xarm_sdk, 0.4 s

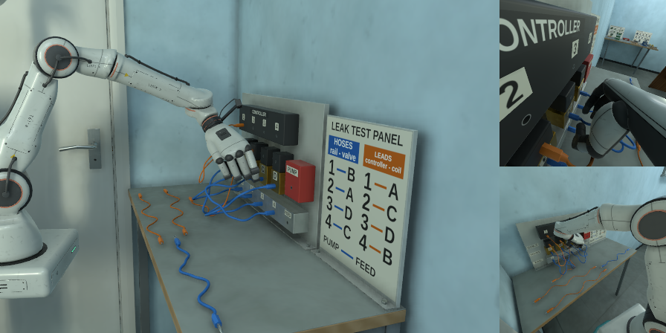R 711 109 124, 41 10 -91, 24 -97 1, 12, tips 24 43 155, 24 91 157, 9 62 104, -14 57 94, -30 56 84. Base. Camera 545 -1131 436, 12 97 -21, 99 -12 2
arm.set_servo_cartesian([710.9, 109.3, 123.9, 179.7, -25.1, 14.0])
arm.set_gripper_position(76)
arm.move_thumb(24.5, 42.8, 154.6)
arm.move_index(24.4, 91.1, 157.0)
arm.move_middle(8.8, 61.6, 104.4)
arm.move_ring(-13.9, 56.7, 93.8)
arm.move_little(-30.0, 55.8, 84.4)
base.move(0.0, 0.0, 0.0)

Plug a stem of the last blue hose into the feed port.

arm.set_servo_cartesian([690.9, 104.2, 146.4, 179.6, -25.1, 14.1])
arm.set_gripper_position(75)
arm.move_thumb(24.6, 42.9, 155.1)
arm.move_index(24.3, 90.4, 156.8)
arm.move_middle(8.7, 61.9, 105.1)
arm.move_ring(-14.0, 56.6, 94.1)
arm.move_little(-29.8, 55.8, 84.1)
base.move(0.2, 0.1, 0.0)
